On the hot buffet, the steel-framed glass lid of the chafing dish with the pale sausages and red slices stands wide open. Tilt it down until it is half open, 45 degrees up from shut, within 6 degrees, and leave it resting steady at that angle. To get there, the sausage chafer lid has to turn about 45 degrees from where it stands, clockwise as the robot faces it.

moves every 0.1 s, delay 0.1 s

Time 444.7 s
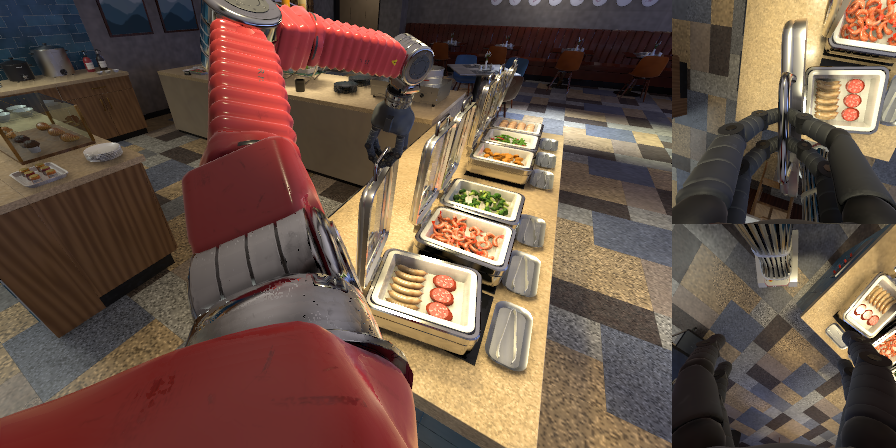C537 R588532265500600500480500598126t518426647i518574647m482574647r482426647e581488185 L530581425490597523590518461000t518505646i518492647m482495646r482505646e468511368

L529499487501500501500i500526486m500522487r500478487
L542500481i500526485
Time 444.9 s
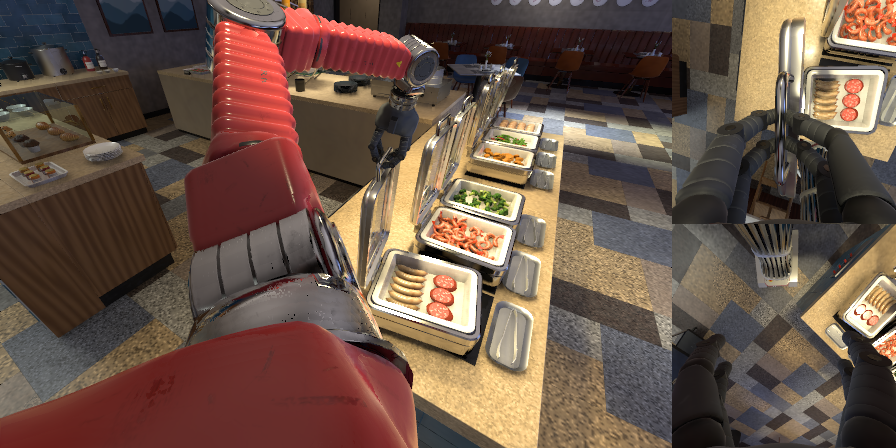C537 R588532265500600500480500598126t518426647i518574647m482574647r482426647e582488185 L535582423489597523590519462000t518503645i518492646m482495646r482505646e471513369

L545502480501501501500t500489494e529510509
R502499498 L543504481501501501500e531507507
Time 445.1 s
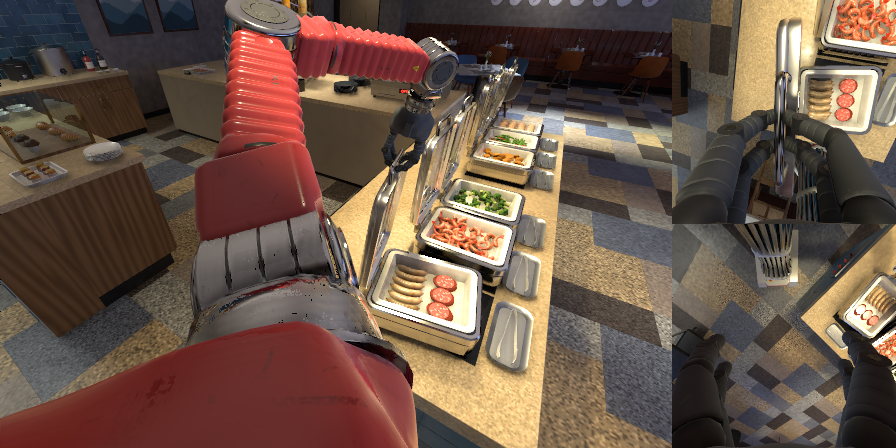C537 R588532265500600500480500598126t518426647i518574647m482574647r482426647e581488185 L543583420488597523590520462000t518502644i518493646m482495646r482505646e477515371

L539505482e532502504
L538506483501500500500e536489498
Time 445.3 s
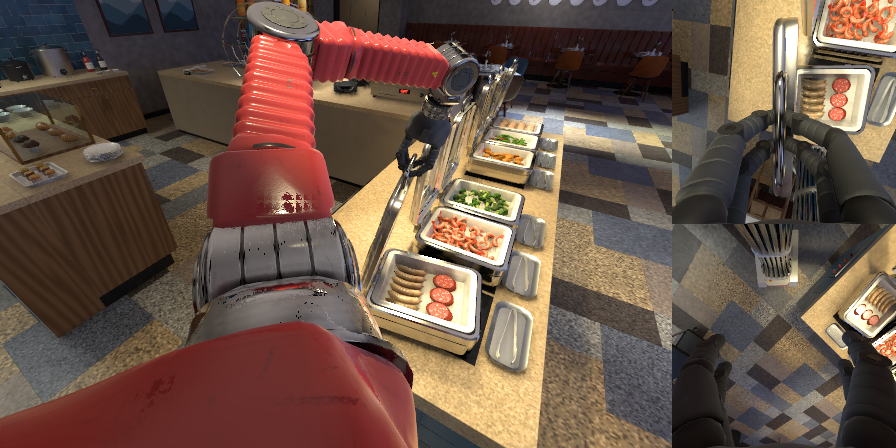C537 R588532265500600500480500598126t518426647i518574647m482574647r482426647e581488185 L551585416487596524590522462000t519501644i518494646m482495646r482505646e483516372

L538507483501501500500e541481494
L543511481501501501500t500492496
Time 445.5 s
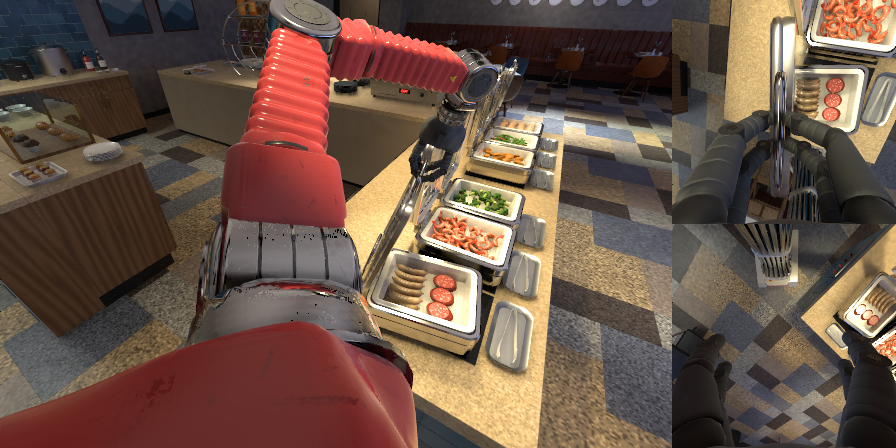C537 R588532265500600500480500598126t518426647i518574647m482574647r482426647e581488185 L558587413486596524590523462000t519501644i518494645m482495646r482505646e492512371

L545515480
L546519479501501500500
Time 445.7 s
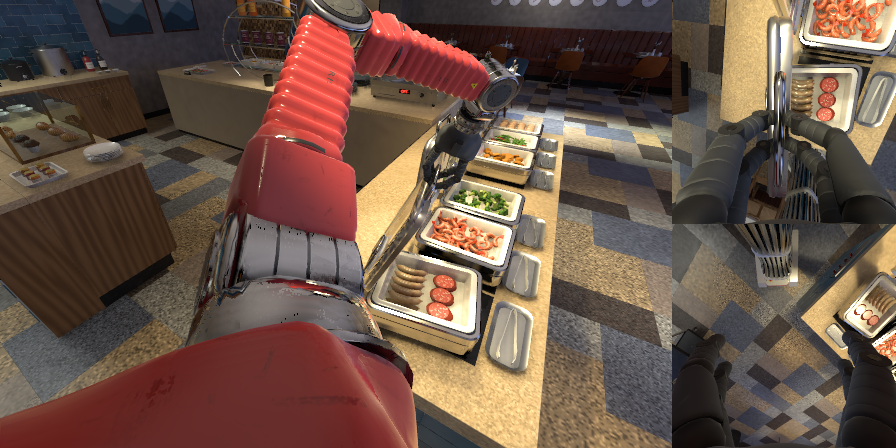C537 R588532265500600500480500598126t518426647i518574647m482574647r482426647e581488185 L566591410484596524589524462000t519501644i518494645m482495646r482505646e501510369

L544522480502501500500t500489494
L542524481501501501500i500523487
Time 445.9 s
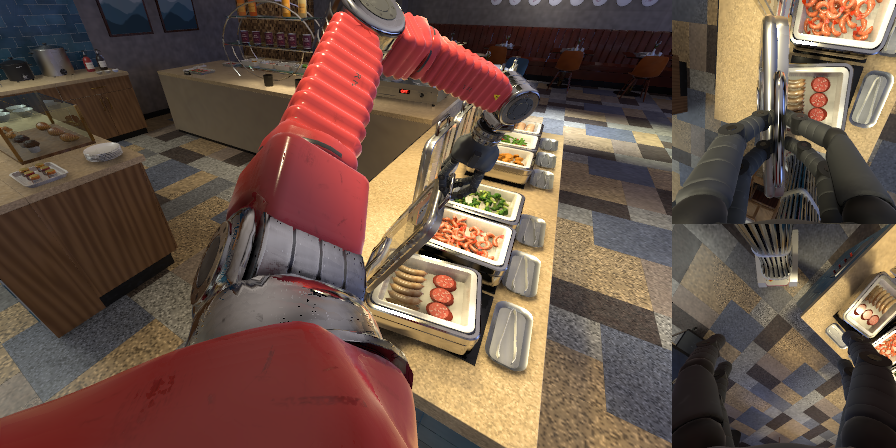C537 R588532265500600500480500598126t518426647i518574647m482574647r482426647e581488185 L575596406483595525589525462000t519501644i518494645m482495646r482505646e511510367

L540526481501501501500
L536526484i500524487
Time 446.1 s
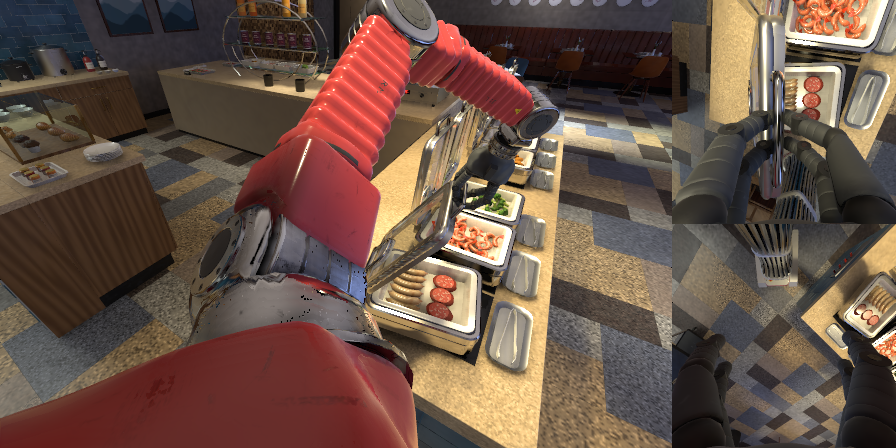C537 R588532265500600500480500598126t518426647i518574647m482574647r482426647e581488185 L582602403482595526588527462000t519501644i518493646m482495646r482505646e522512364

L530524486501501500500
L521517490
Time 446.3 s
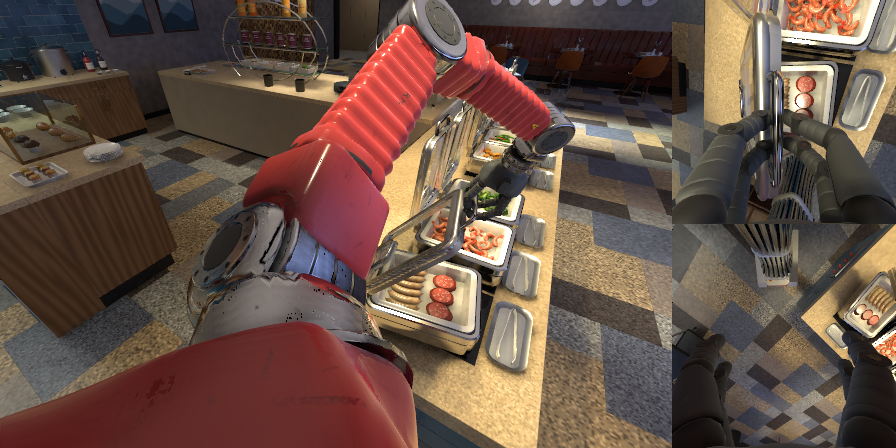C537 R588532265500600500480500598126t518426647i518574647m482574647r482426647e581488185 L588607400481595526588528462000t519501644i518493646m482495646r482505646e529515362

L513510493
L506503496
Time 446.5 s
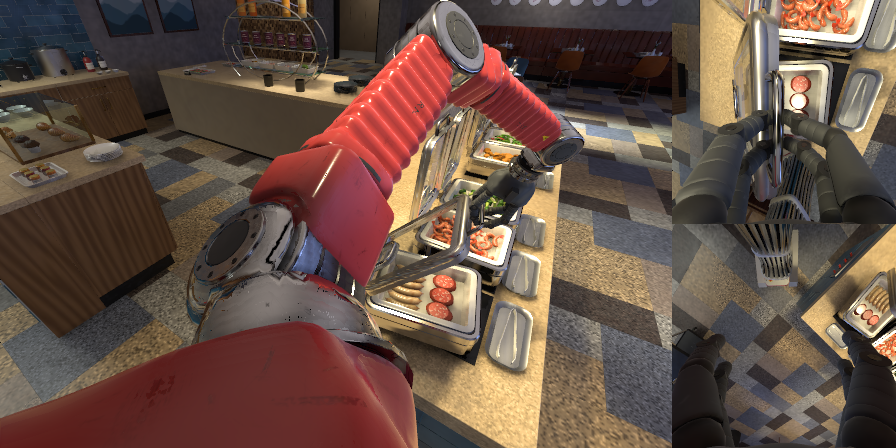C537 R588532265500600500480500598126t518426647i518574647m482574647r482426647e581488185 L591610399481595527588528462000t519501644i518493646m482495646r482505646e532517361

hold
L501498498500500500500
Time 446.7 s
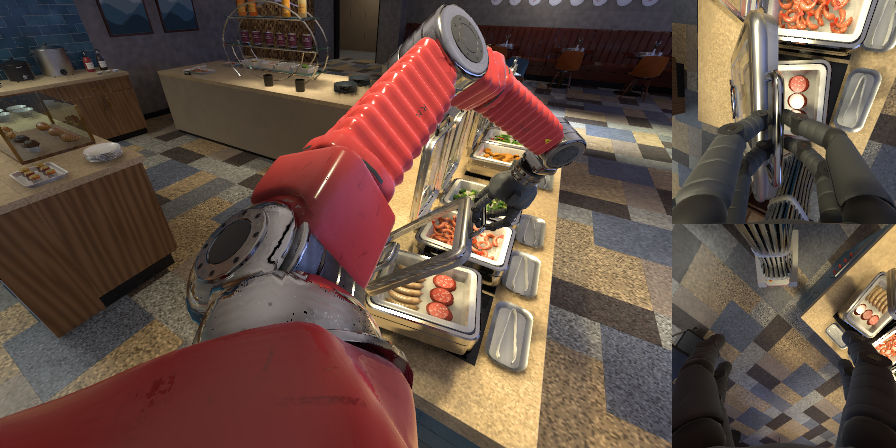C537 R588532265500600500480500598126t518426647i518574647m482574647r482426647e581488185 L592611399482595527588528462000t519501644i518493646m482495646r482505646e533517360

hold
hold
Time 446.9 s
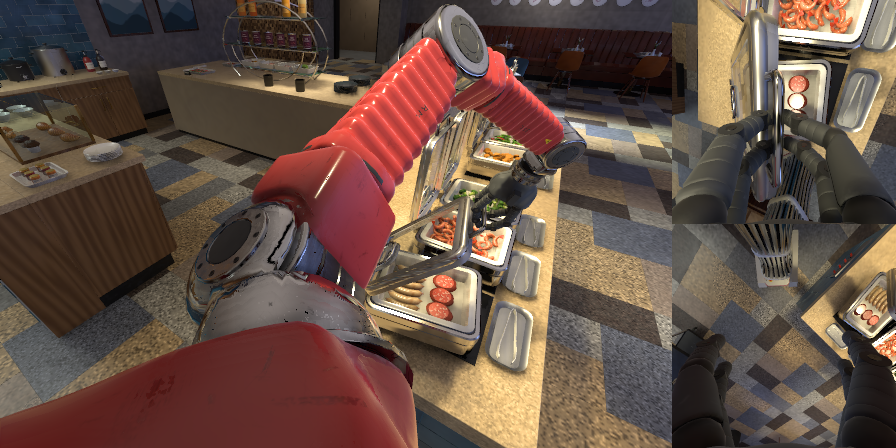C537 R588532265500600500480500598126t518426647i518574647m482574647r482426647e581488185 L592611399481595526588528462000t519501644i518493646m482495646r482505646e533517360

L500496499i500524487m500522488r500478488
L498495500t500497497i500515492m500512493r500488493
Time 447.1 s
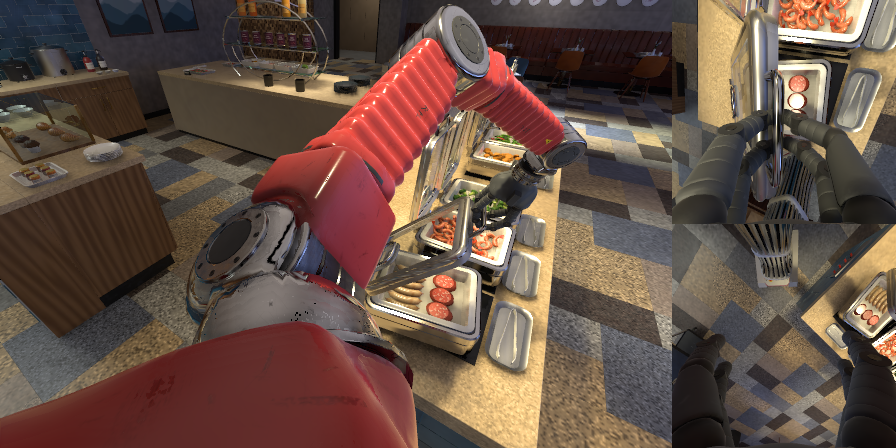C537 R588532265500600500480500598126t518426647i518574647m482574647r482426647e581488185 L592611399481595526588528462000t519501644i518493646m482495646r482505646e533517360

Lt500513501i500496498m500494499r500506499
Lt500523502i500482500m500480501r500520501
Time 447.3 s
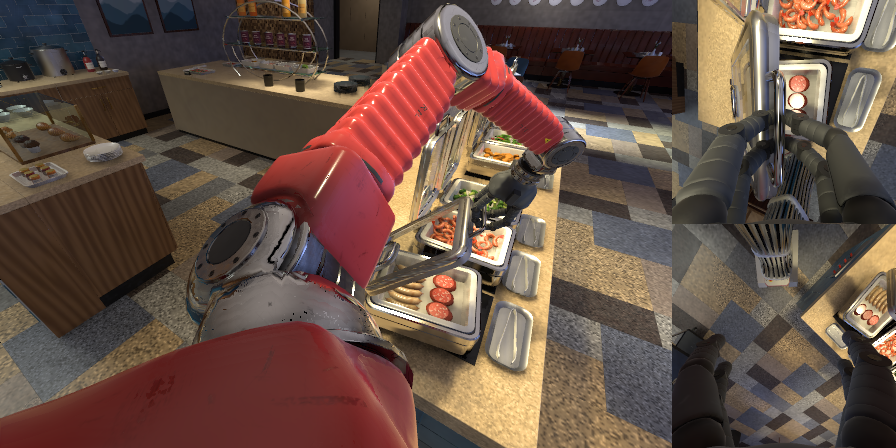C537 R588532265500600500480500598126t518426647i518574647m482574647r482426647e581488185 L591610399481595526588528462000t519505644i518493646m482494645r482506645e532517360

Lt500522503i500479501m500480502r500520502
Li500481501
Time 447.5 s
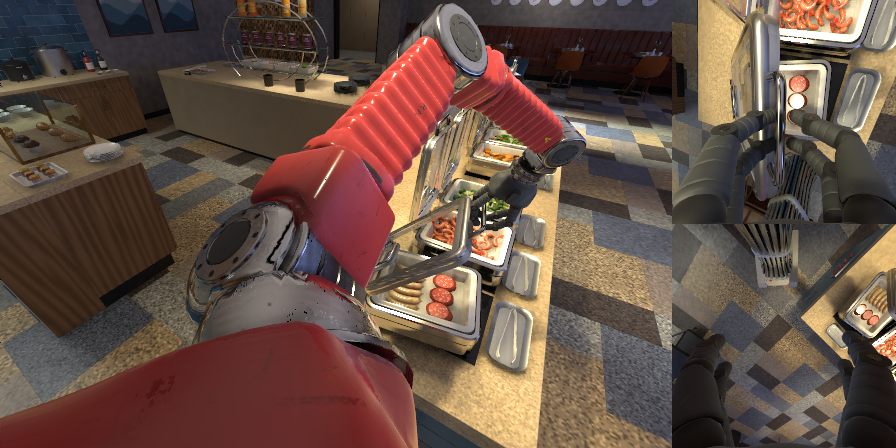C537 R588532265500600500480500598126t518426647i518574647m482574647r482426647e581488185 L591610399482595526588528462025t519522646i518480646m482481646r482519646e532517361

Lt500505500i500492500
Li500498500m500497500r500503500
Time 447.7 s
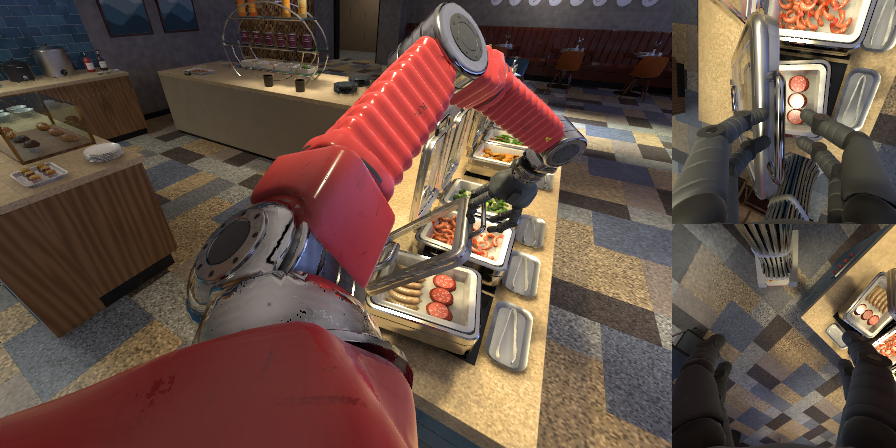C537 R588532265500600500480500598126t518426647i518574647m482574647r482426647e581488185 L591610399482595527588528462038t519526647i518472646m482475647r482525647e532517361

L499497500
L500495498t500502500i500500501m500498499r500502499
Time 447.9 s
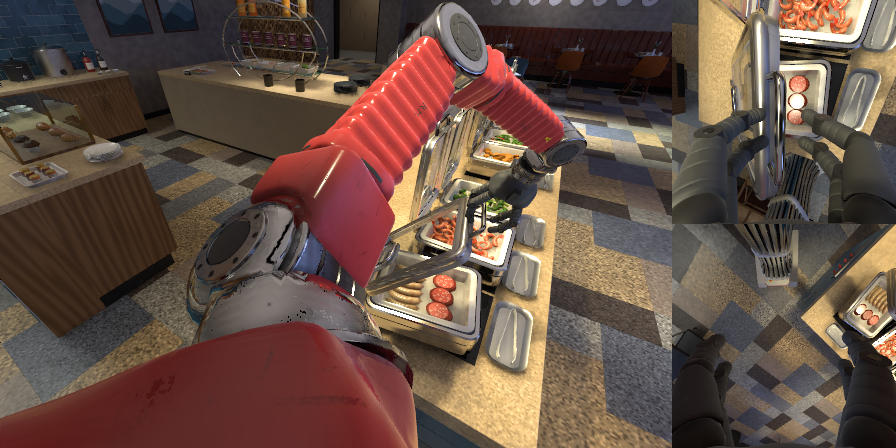C537 R588532265500600500480500598126t518426647i518574647m482574647r482426647e581488185 L591610399481595527588528462038t519526646i518473646m482474647r482526647e532517360

L501490497t500505500i500496500m500495500r500505500
L502484495t500508500i500493500m500492500r500508500
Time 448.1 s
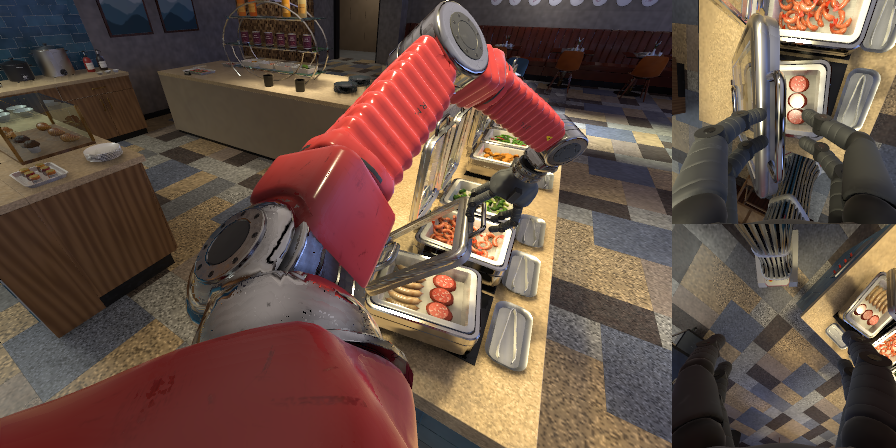C537 R588532265500600500480500598126t518426647i518574647m482574647r482426647e581488185 L592608398481595527588528462041t519528646i518472647m482472646r482528646e532516360

L504470492t500510500i500490500m500489500r500511500
L507458489t500510500i500490500m500489500r500511500
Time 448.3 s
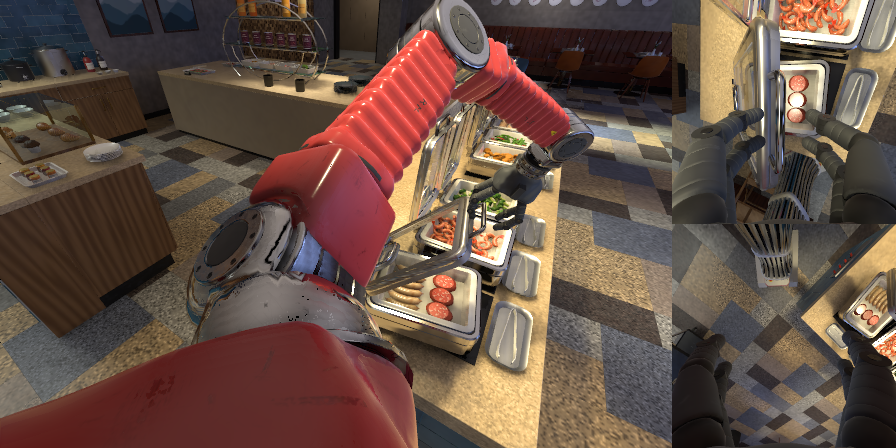C537 R588532265500600500480500598126t518426647i518574647m482574647r482426647e581488185 L592603397481595527588528462052t519534646i518467647m482467647r482533647e531514359

L508451486
L508454486
